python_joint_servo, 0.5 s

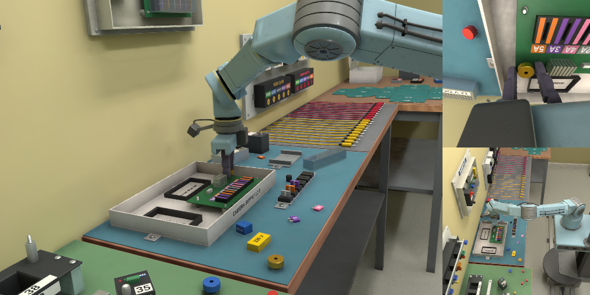R joints -36 70 -61 83 44 77 107, 658 45 35, 1 0 -100, -24 97 0, 29. Torso joints 521. Base. Camera 230 855 342, 47 -84 -27, -88 -47 -6
arm.servo_j([-0.621, 1.230, -1.065, 1.455, 0.762, 1.345, 1.871])
arm.gripper.move(0.029)
torso.move(0.521)
base.move(0.000, 0.000, 0.000)

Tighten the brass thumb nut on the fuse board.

arm.servo_j([-0.523, 1.122, -0.813, 1.402, 0.570, 1.170, 1.028])
